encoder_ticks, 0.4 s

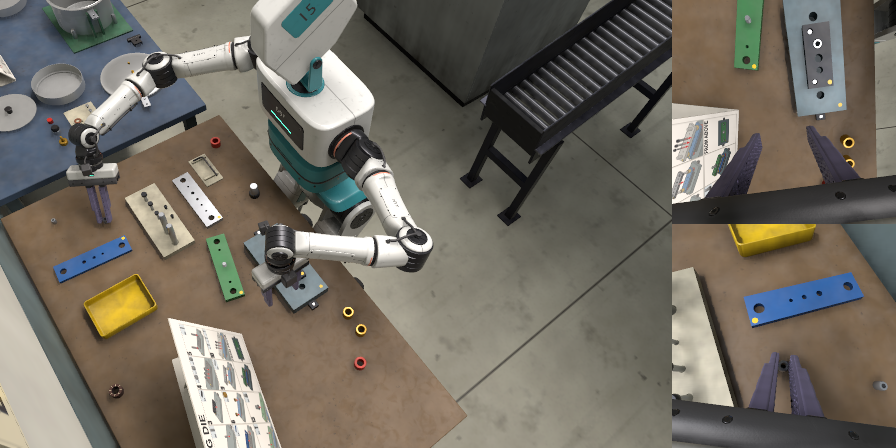R joints 79 31 -80 55 -81 65 -42, 664 -177 26, 23 42 -88, 87 -49 0, 16. L joints 124 72 -108 107 -76 101 -55, 400 380 182, 0 0 -100, -100 -1 0, 67. Torso joints 356. Base. Camera 693 858 1453, -35 -38 -86, -80 59 7
2943,2403,1134,2672,1126,2790,1570,16,3459,2870,821,3265,1182,3197,1425,67,356,0,0,2048

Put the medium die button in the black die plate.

2972,2409,1139,2685,1128,2819,1587,7,3459,2870,821,3265,1182,3197,1425,67,356,0,0,2048
